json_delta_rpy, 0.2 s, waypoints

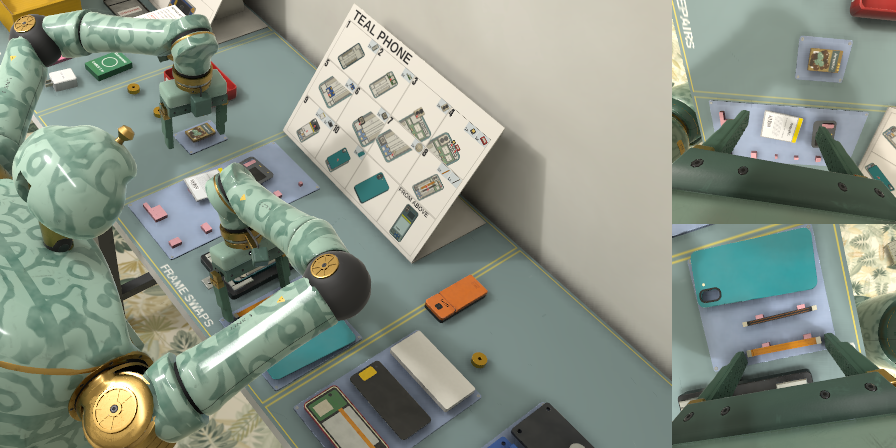R 460 -79 20, 0 -35 -94, -100 1 0, 106. L 545 251 103, 0 -1 -100, 99 -15 0, 91. Base. Camera -48 -757 1145, 48 48 -74, 78 -62 10

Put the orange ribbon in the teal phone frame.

{"right": {"position": {"x": 0.1, "y": -0.6, "z": -0.1}, "rotation": {"roll": 0.2, "pitch": -0.1, "yaw": 0.1}, "grip": 1.00}, "left": {"position": {"x": -0.1, "y": -0.6, "z": 0.3}}, "base": {"forward": 0.1, "left": -0.1, "turn_left": 0.0}}
